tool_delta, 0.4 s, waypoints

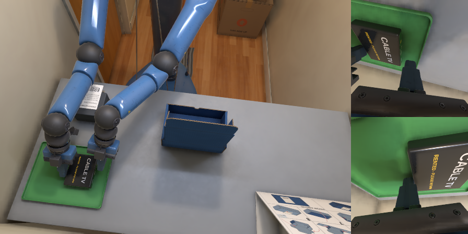R -376 864 158, -13 85 -51, 99 9 -11, 0. L -231 831 176, -23 84 -50, 97 14 -20, 0. Base. Camera 896, 4 91 41, 100 -5 0

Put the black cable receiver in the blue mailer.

R500503499498501501500 L500500501500500500501 B500500500
